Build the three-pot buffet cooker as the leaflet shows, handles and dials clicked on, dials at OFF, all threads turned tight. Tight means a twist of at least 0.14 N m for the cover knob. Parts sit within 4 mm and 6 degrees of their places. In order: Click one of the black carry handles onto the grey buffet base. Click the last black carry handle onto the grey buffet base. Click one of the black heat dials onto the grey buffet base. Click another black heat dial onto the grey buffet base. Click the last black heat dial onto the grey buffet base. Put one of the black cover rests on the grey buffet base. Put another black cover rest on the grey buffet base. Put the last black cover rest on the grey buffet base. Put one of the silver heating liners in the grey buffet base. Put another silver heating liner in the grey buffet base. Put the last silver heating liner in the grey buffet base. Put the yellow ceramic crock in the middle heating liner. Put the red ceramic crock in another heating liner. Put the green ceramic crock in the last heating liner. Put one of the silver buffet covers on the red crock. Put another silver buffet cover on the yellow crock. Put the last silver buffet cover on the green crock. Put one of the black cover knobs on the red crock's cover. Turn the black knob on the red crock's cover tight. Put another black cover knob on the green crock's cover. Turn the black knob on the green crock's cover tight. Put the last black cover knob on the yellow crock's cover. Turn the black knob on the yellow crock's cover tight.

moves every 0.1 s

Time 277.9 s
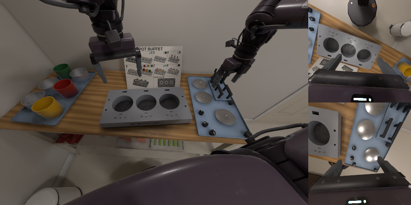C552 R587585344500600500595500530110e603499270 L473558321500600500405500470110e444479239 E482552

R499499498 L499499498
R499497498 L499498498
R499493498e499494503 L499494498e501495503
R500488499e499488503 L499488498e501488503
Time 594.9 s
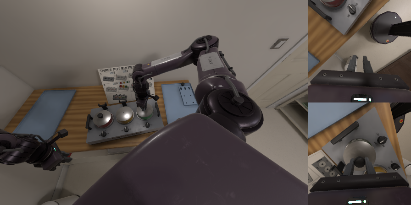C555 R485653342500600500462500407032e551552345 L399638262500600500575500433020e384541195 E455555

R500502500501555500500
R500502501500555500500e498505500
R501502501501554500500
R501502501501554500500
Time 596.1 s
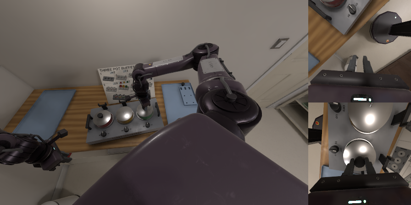C555 R484652342500600500454500589032e554559343 L399637262500600500575500433020e384541195 E455555

hold
hold
R502502499500523499500e496500501
R502502499500546499500
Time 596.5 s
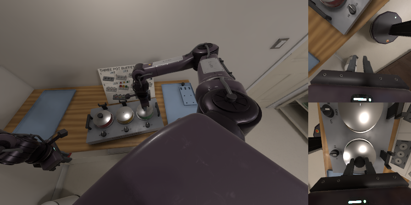C555 R484653342500600500478500598032e554559343 L399637262500600500575500433020e384541195 E455555

R502502499500553500500
R503502499500554500500
R503502498500553500500e497503500
R502502498500550500500
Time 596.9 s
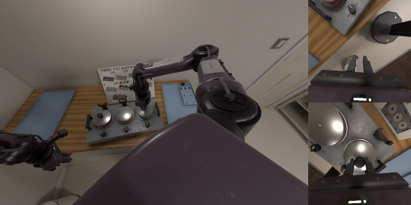C555 R485652342500600501556500583032e555560343 L399637262500600500575500433020e384541195 E455555

R502502498499539500500
R502502498499527500511
R501502498500514500500
hold
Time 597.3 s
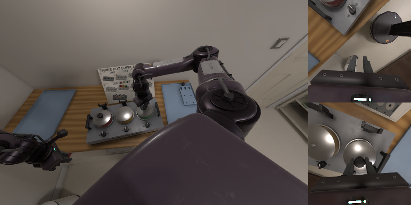C555 R485653342500600501581500559040e555561343 L399637262500600500575500433020e384541195 E455555

hold
R501500499500498500500
R501499499500486500500
R501499499500472500500
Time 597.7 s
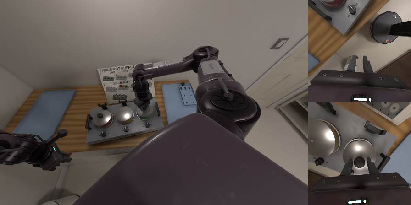C555 R485653342500600500571500570043e555561342 L399637262500600500575500433020e384541194 E455555

R500499499500460500500
R500499499500452500500
R500499499500449500500e495494502
R501499499500448500500
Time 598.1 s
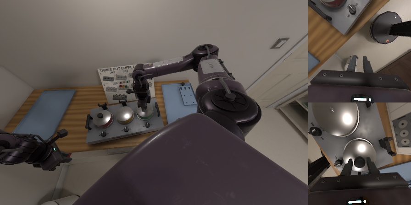C555 R485653342500600500505500600043e554560343 L399637262500600500575500433020e384541194 E455555

R501499499500448500500
R501499498500448500500
R500499499500448500500
R500499499500448500500e495494502
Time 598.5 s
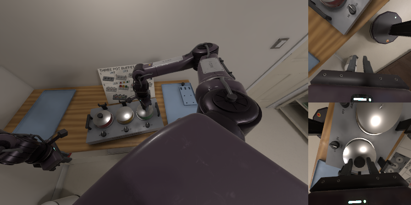C555 R485653342500600500431500573043e554558343 L399637262500600500575500433020e384541195 E455555

R501499499500448500500
R501498499501448500500
R500499498500448500500
R500499499500448500500
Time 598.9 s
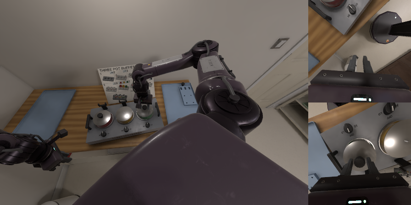C555 R485653342501600500400501501043e553556343 L399637262500600500575500433020e384541195 E455555

R500499499500448501500e496495501
R501499499500448500500
R501499499500448500500
R501499498500448500500e497495501
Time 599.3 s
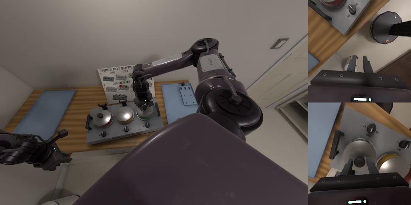C555 R485653342500600500430500428043e552555344 L399638262500600500575500433020e384541195 E455555

R500499499500448500500
R500499499500448500500
R501499499500448500500e496495501
R501499499500448500500
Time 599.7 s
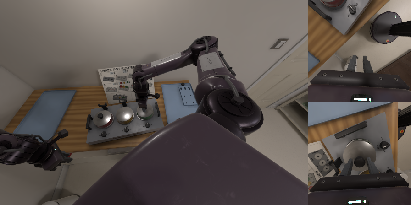C555 R485654342500600500504500400043e552553344 L399638262500600500575500433020e384541195 E455555

R500499499500448500500
R501499499500448500500e495493501 Le500501501
R501499499500449500500
R500499498500452500500
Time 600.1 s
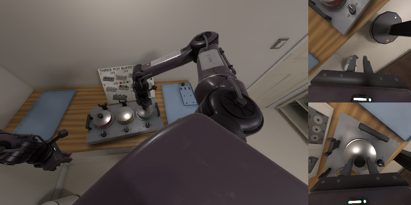C555 R485653342500600500574500433043e550549344 L399638262500600500575500433020e384541195 E455555

R501499499500463500500
R501499499500475500460
R501499499500488500460
R500499499500497500460
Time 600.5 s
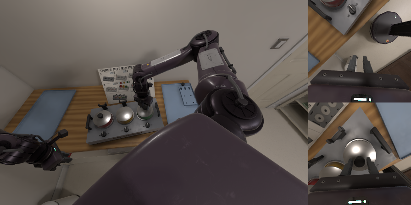C555 R485653342500600500591500459043e550549344 L399638262500600500575500433020e384541195 E455555

hold
hold
R501500499500500500466
hold
hold
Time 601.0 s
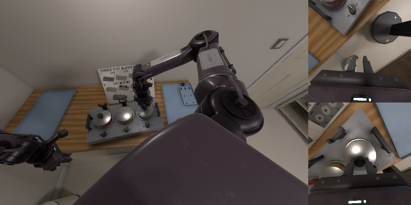C555 R485653342500600500591500459032e550549344 L399638262500600500575500433020e384541195 E455555

R501500499500515500500
R501500499500531500500
R501501499500542500500e497503501
R501502499500550500500
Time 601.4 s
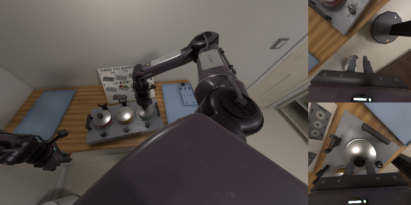C555 R485652342500600500567500426032e550549344 L399637262500600500575500433020e384540195 E455555

R501502499500554500500
R501502499500554500500
R501502499500554500500
R501502499500555500500e500504500
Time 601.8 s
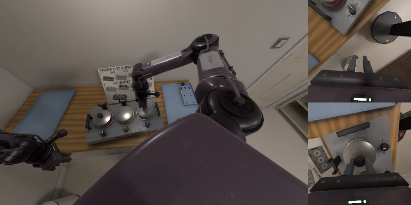C555 R485652342500600500491500400032e551552344 L399637262500600500575500433020e384540195 E455555

R501502499500555500500
R501502499500554500500
R501502499500554500500
R501502499500555500500
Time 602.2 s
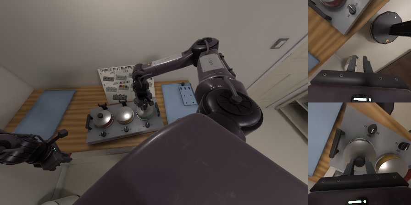C555 R485653342500600500420500440032e552554344 L399638262500600500575500433020e384541195 E455555

R501502499500555500500e499504500
R501502499500555500500
R501502498500554500500
R501502498500554500500
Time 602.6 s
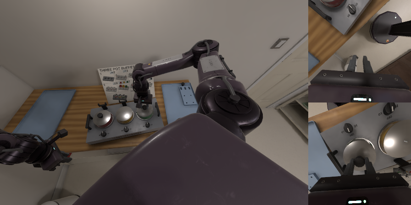C555 R485653342500600500402500520032e553556344 L399637262500600500575500433020e384540195 E455555

R501502499500555500500
R501502499500555500500e497503500
R501502499500554500500
R500502499500554500500
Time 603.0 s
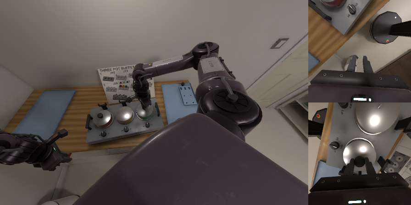C555 R485653342500600500450500586032e554558343 L399637262500600500575500433020e384540195 E455555

R501502499500555500500
R501502499500555500500
R501502499500553500500
R500502499500550500500e497503500
